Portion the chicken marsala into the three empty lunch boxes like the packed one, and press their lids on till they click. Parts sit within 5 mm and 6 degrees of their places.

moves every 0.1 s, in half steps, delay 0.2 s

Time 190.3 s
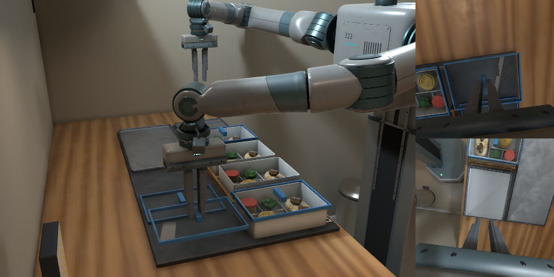C521 R495593643500600500404500471023e544537711 L495625452500600500404500470013e579549443

L578458598
L591474615
L596486622
L597492626502502498500
L599494626
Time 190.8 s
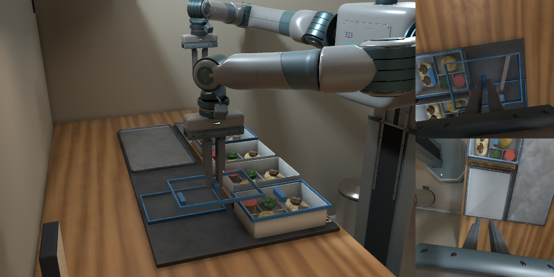C521 R495593643500600500404500471023e545537711 L507615468500600499404499470013e585540437

L599496626e500488502
R502496498 L599498624
L592504617
L584512607
L566524585
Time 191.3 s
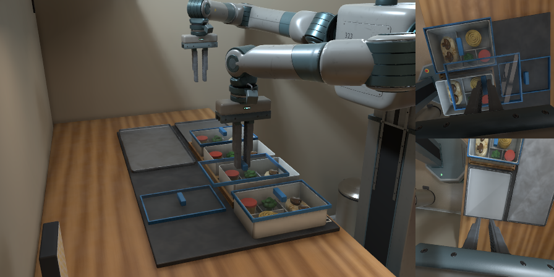C521 R495593643500600500404500471023e544537711 L525614493500600499404499471013e588537435

L549532561
L530526535
hold
hold
hold
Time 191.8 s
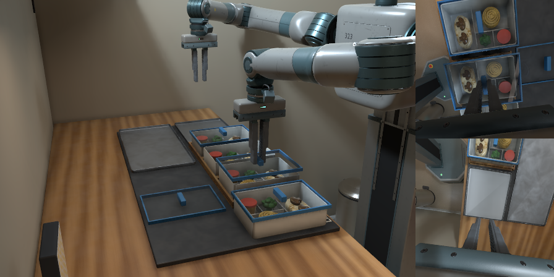C521 R495592643500600500404500471023e544537710 L536619507500600500404500471013e585539438

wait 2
L502504498
L503512496
L503518496
L502522498
L502524498
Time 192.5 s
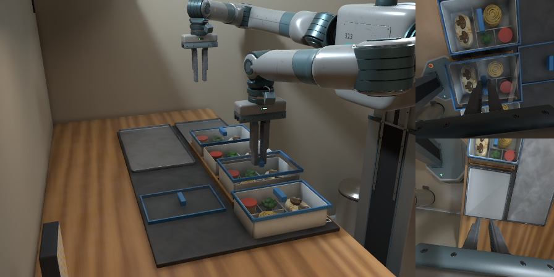C521 R495592643500600500404500471023e544537710 L536620507500600500404500471013e584540438

L502526498
L502526498
L502532498
L502536498
L502536498
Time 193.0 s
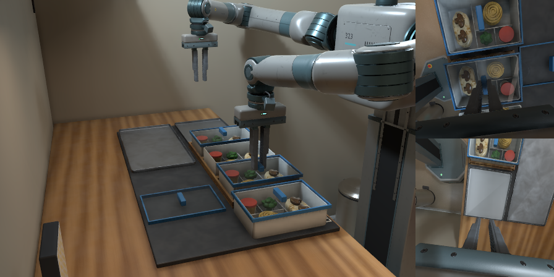C521 R495592643500600500404500471023e544537710 L536623507500600500404500471013e584542438

hold
hold
L502522498
L502510498
L504498499
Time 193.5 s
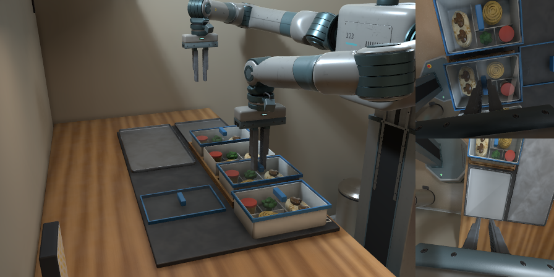C521 R495592643500600500404500471023e544537710 L536623507500600500404500471014e584543438

L504488499
hold
L504486499
hold
hold
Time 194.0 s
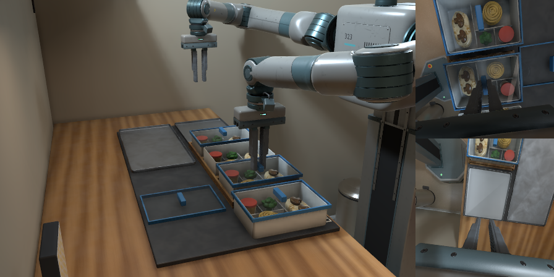C521 R494593643500600500404500471023e544538710 L536623507501600500404501471013e584543438

hold
hold
hold
hold
L502502500
